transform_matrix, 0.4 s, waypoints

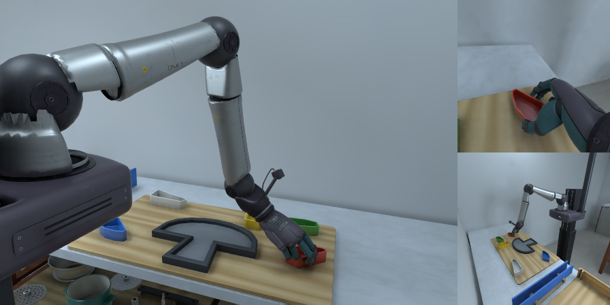R 515 -309 42, 42 -28 -87, -50 -87 3, 54, tips 15 10 124, 24 81 126, 6 77 126, -10 40 66, -21 39 60. Base. Camera -260 -448 501, 88 40 -25, 42 -91 3
matrix: 0.758 -0.500 0.418 0.515 -0.419 -0.865 -0.275 -0.309 0.499 0.034 -0.866 0.042; gripper: 0.054; thumb: 0.015 0.010 0.124; index: 0.024 0.081 0.126; middle: 0.006 0.077 0.126; ring: -0.010 0.040 0.066; little: -0.021 0.039 0.060
base: 0.000 0.000 0.000

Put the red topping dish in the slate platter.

matrix: 0.758 -0.500 0.418 0.515 -0.419 -0.865 -0.275 -0.308 0.499 0.034 -0.866 0.042; gripper: 0.036; thumb: 0.016 0.024 0.123; index: 0.023 0.075 0.125; middle: 0.006 0.072 0.124; ring: -0.010 0.040 0.063; little: -0.021 0.039 0.057
